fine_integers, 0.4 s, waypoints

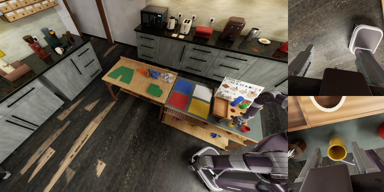R 315 -256 73, 0 0 -100, -82 -57 0, 66. L 262 485 336, 0 0 -100, 0 -100 0, 94. Base. Camera 392 813 1286, 51 -25 -82, -47 -88 -3
31532,-25614,7295,27825,-14535,55,6645,26153,48546,33606,31403,-3,-32,9400,0,0,0

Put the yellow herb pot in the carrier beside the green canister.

31394,-25542,5485,27847,-14537,76,6645,26123,48564,33598,31401,-2,-31,9400,-1,-1,-1
